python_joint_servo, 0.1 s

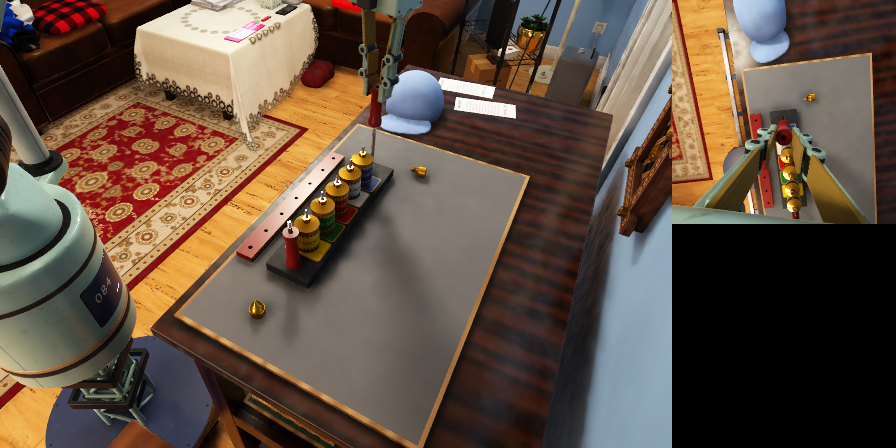R joints -24 28 100 0 52 158, 713 299 252, 0 0 -100, 72 -70 0, 28. Torso joints 186. Camera 622 -562 707, 0 70 -71, 100 0 0
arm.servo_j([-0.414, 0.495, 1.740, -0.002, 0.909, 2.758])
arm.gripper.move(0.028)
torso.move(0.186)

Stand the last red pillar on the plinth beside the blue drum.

arm.servo_j([-0.416, 0.496, 1.755, -0.007, 0.884, 2.763])
arm.gripper.move(0.022)
